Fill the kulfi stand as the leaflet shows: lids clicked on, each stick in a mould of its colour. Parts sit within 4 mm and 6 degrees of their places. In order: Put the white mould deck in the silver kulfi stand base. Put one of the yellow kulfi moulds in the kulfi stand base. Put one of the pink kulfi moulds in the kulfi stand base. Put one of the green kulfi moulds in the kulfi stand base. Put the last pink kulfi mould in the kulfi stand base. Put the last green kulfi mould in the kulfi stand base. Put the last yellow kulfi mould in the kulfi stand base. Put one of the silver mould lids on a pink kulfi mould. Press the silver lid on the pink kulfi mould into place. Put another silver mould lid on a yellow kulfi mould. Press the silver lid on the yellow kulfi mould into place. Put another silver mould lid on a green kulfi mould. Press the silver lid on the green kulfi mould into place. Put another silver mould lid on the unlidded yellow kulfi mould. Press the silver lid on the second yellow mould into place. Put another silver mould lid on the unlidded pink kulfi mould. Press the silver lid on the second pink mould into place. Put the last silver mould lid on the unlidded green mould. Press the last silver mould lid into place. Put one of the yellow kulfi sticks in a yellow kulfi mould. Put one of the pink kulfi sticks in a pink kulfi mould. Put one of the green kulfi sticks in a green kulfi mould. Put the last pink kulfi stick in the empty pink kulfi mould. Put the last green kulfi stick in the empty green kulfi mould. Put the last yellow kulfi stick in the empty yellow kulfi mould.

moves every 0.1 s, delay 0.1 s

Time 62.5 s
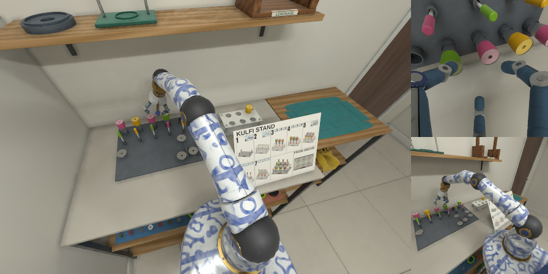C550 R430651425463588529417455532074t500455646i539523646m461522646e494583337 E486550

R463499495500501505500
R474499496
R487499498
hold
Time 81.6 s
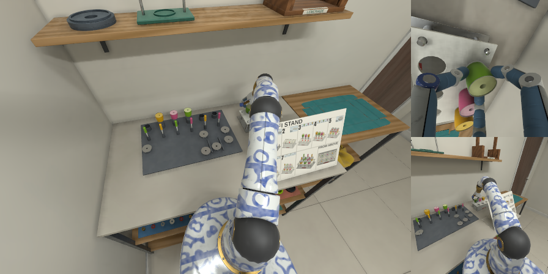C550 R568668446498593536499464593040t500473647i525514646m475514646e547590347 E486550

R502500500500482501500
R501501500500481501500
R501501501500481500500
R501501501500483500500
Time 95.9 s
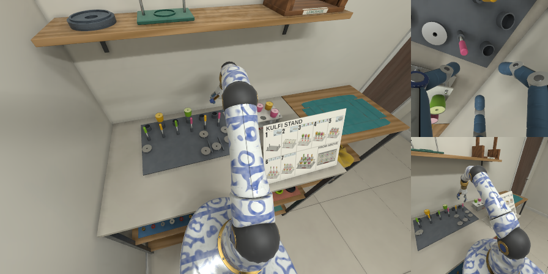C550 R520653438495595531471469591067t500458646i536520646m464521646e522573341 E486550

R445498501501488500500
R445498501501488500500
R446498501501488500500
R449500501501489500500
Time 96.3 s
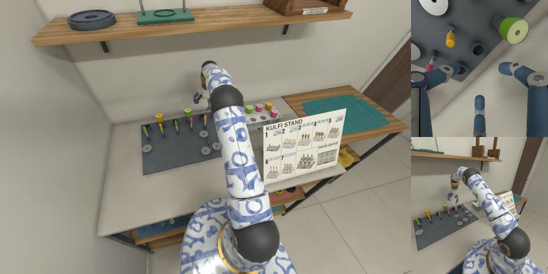C550 R496652439490595530455469584067t500458646i536520646m464521646e513577341 E486550

R454502501501492500500
R467507501500495500500
R479510500
R490507500
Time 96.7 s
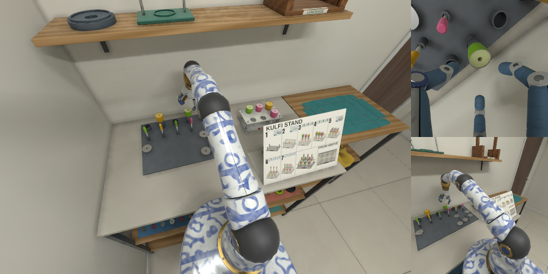C550 R477654439487595529444469577067t500458646i536520646m464521646e506584343 E486550

hold
hold
hold
hold
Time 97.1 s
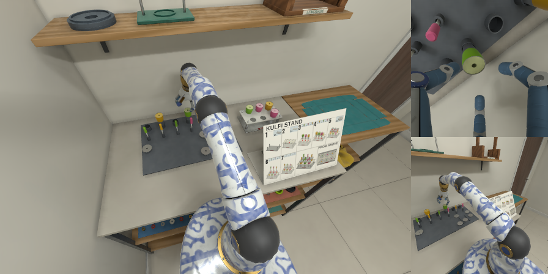C550 R474655439486595529444469577067t500458646i536520646m464521646e505586343 E486550

R500514501t500502500i498499500m502499500
R500527501501501501500t500504500i496498500m503497500
R500529501t500504500
R500522500500500500500t500504500i496498500m503498500
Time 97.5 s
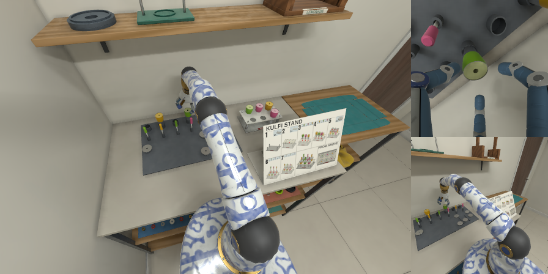C550 R474661440486595529445468577064t500460646i534520646m465521646e504588344 E486550

R500514500t500504500i496498500m504498500
R500507500t500504500i496498500
Rt500504500i496498500m504498500
Rt500504500i496498500
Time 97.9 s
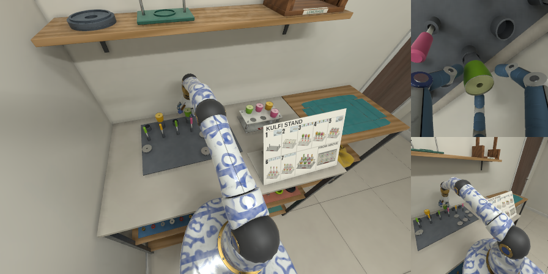C550 R474668440486595529445468577054t500465646i530517646m469518646e504591345 E486550

R500500500t500504500i496498500m503498500
Rt500504500i496498500m503498500
Rt500504500i497498500m503498500
Rt500504500i497498500m503498500
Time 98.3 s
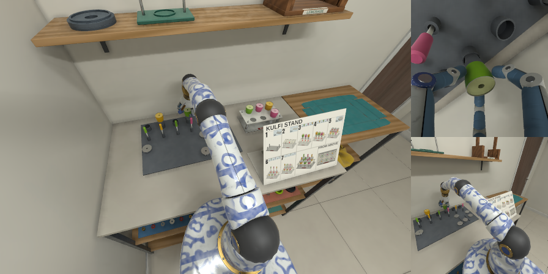C550 R474668440486595529445468577045t500469646i525515646m472516646e504591345 E486550

Rt500499500i501500500m503498500
Rt500501500i499499500m500500501
Rt500506498i493496497m506497498
Rt500512496i486492494m512493495
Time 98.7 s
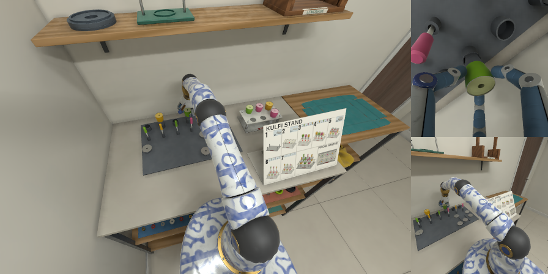C550 R474668440486595529445468577043t500470647i525514647m474515647e504591345 E486550

Rt500514495i484490493m516491493
hold
hold
R500486500m514492494
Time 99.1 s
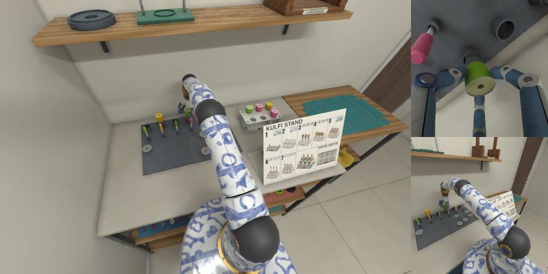C550 R474668440486595529445468577039t500471646i523513646m476514646e504591345 E486550

R501472500
R505459500501501500500
R511454499500502500500
R522455499500503500500
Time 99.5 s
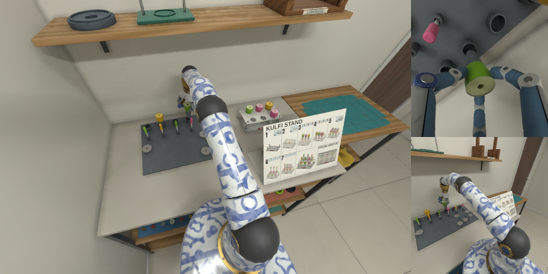C550 R476655440486594530446468577039t500471646i523513646m476514646e505586343 E486550

R533461498500503500500
R543471497499503500500
R549480497499503500500
R553488498500503500500
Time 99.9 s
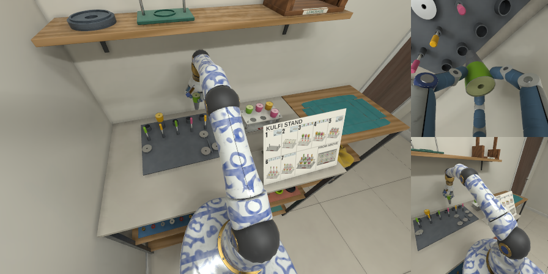C550 R491640439488595530449468580039t500471646i523513646m476514646e512576340 E486550

R554493497500503500500
R553498497500503499500m513491494e520490496
R553500497500503499500e519493497
R554502497500503500500e521495498
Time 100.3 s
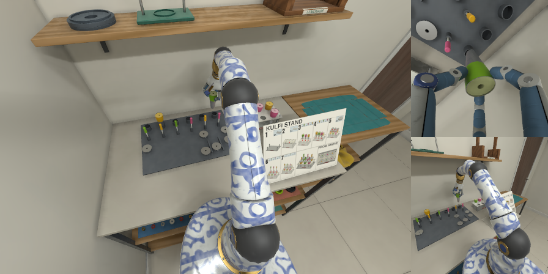C550 R514638438489594531453468582039t500471646i523513646m476514646e522569338 E486550

R554502497500503500500e523497499
R555503497499503499500
R553503497499503500500
R553503497500503500500
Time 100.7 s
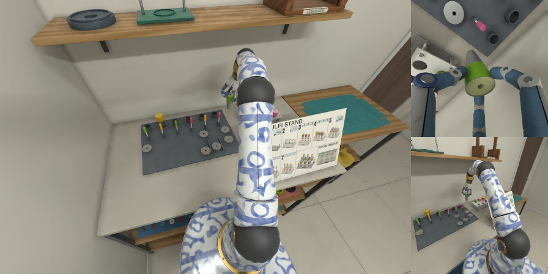C550 R538639436491595531456468584039t500471646i523513646m476513646e532568337 E486550

R554503497501503499500
R554503497500503499500
R554503498500503500500
R554503498500503500500
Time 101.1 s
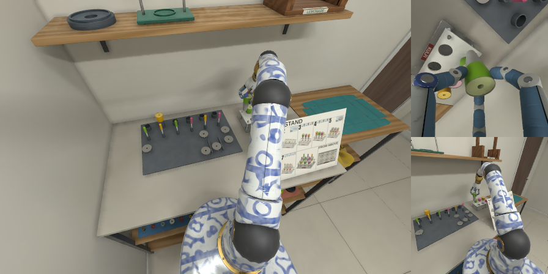C550 R561640435492595531460468586039t500471646i523513646m476513646e542570338 E486550

R553504497500503500500
R547509497500503500500
R541514498t500514495i487491494m513492495
R528518499
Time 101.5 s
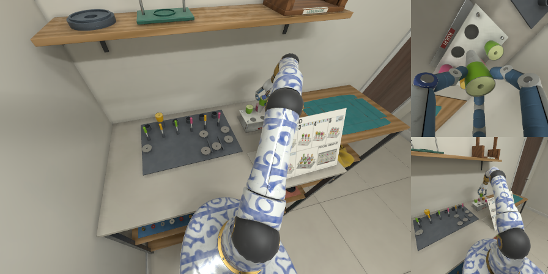C550 R583644434493595532464468588039t500471646i523513646m476513646e554577339 E486550

R514517499
R505510499
R501503500
R500500500
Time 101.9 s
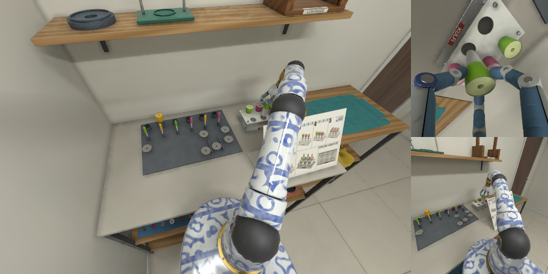C550 R589650434493595532464468588039t500471646i523513646m476513646e559582340 E486550

hold
R500501500
R499508500498500499500
R499517500497500499500
R499524500497500500500
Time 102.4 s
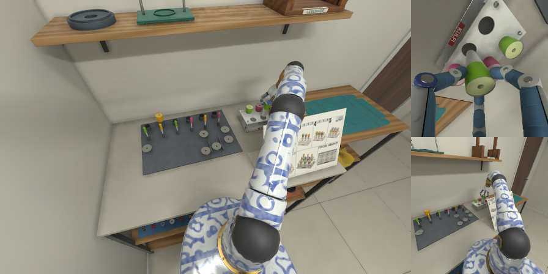C550 R589651434494595531464469588039t500471646i523513646m476513646e559584341 E486550

R500528499499500500500
R500527499
R500522500
R500516500i487490495m513491495
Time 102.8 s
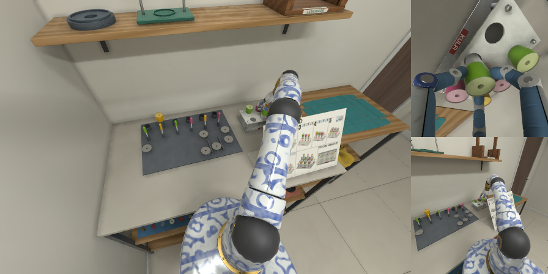C550 R588663434494596528463471589039t500472646i523513646m476513646e559588343 E486550

R500511500500499500500
R500506500500492500500
R501502500500485500500
R501501500500482500500
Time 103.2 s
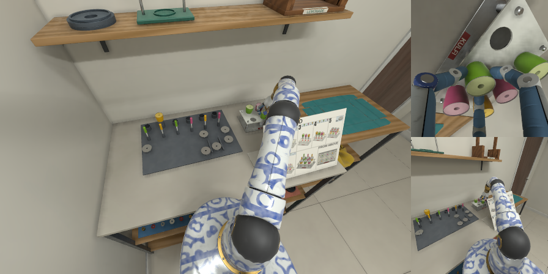C550 R589668434493596528459471587039t500471646i523513646m476513646e560591344 E486550

R501501500500482500500
R500501501500481500500
R501501501500482500500i488488494m514494495
R500501501500489500500i489486493m514496495
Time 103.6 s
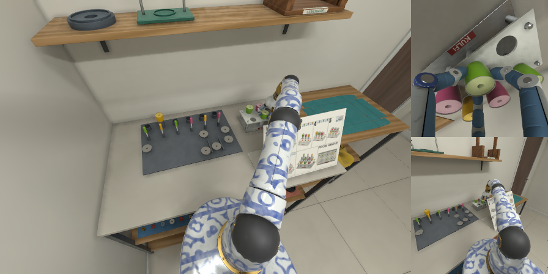C550 R589668434486596525437472573039t500472646i522515646m475510646e564600345 E486550

R500501500
Ri489484493m513499496
hold
Rt500511496i490490495m510498497
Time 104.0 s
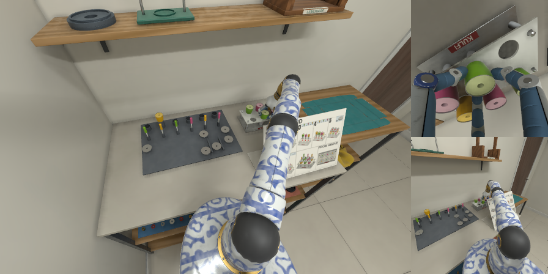C550 R589668434484596523431472567038t500472646i522516646m476510645e565605345 E486550

Rt500504499i497496499m503499499
Rt500499500i500501500m499500500
R499499501t500498500i501500500m499500500
Rt500498500i502500500m499501500
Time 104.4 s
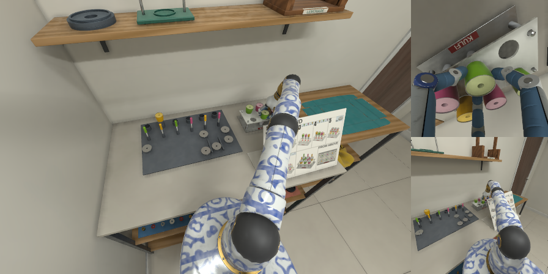C550 R589668434484596523431472566040t500471646i523517647m475510645e565605345 E486550

R500499500t500498500i502501500m498501500
Rt500495500i506503500m495503500
Rt500495500i506502500m496505501
Rt500497500i505501500m497505501
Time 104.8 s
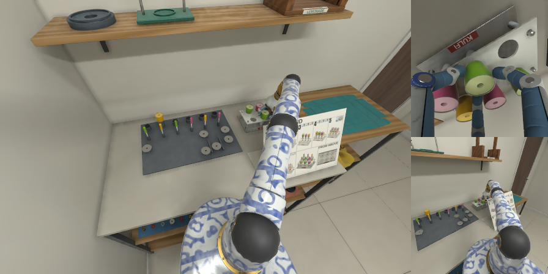C550 R589668434483596523431472566046t500467646i525518647m472511646e565605345 E486550

R500498500t500499500i503500500m498505501
R500486500t500494500i507502500m494506500
R498473500t500493500i507503500m493505500
R485466499500500501500
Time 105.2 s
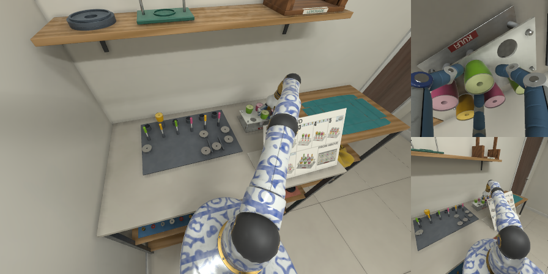C550 R589666434483596523431472566057t500463647i531519647m468518647e565605345 E486550

R470468499
R456478498501500501500m499501500
R449490497501500501500
R445496496500500502500
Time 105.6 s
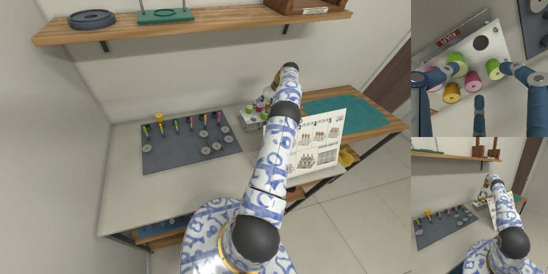C550 R577654434482595524431470566069t500458646i536521647m463521646e559588343 E486550

R444498497
R444499497500500501500e471478496
R445499497500500501500e471481496
R445499498501500502500e474485496
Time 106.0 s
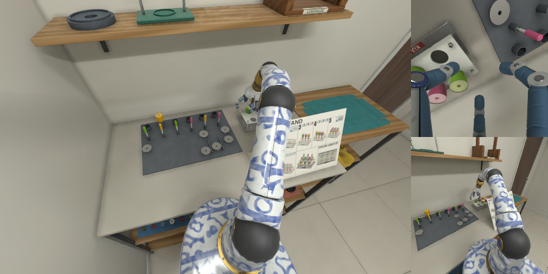C550 R553653432481595525432469566069t500457646i537522647m463521646e547575340 E486550

R444499498
R444499497500500501500
R444498498500500501500
R445499498500500502500
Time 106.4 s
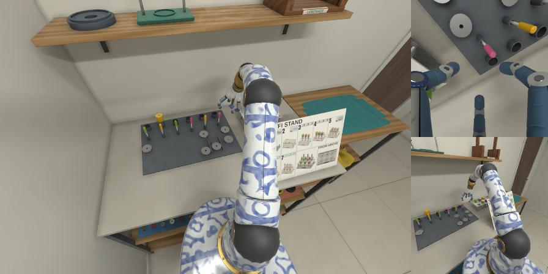C550 R529652432479594526432467566069t500457646i537522647m463521646e535569338 E486550

R446499498
R445499497501500501500
R444499498501500501500
R444499498500499502500
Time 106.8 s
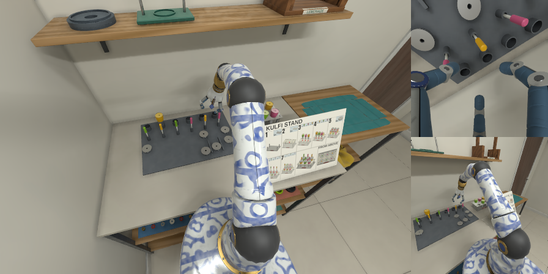C550 R505652431477594526433465566069t500457646i537522647m463521646e524568337 E486550

R445499498
R444499498501500502500
R444499497
R445499498
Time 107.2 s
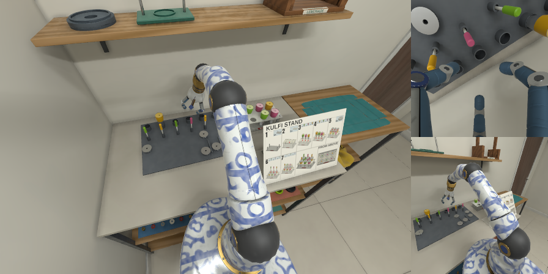C550 R480652430475593526433464565069t500457646i537522647m463521646e513571337 E486550

R445499498501500502500
R444499498
R445499498
R447501498501500501500
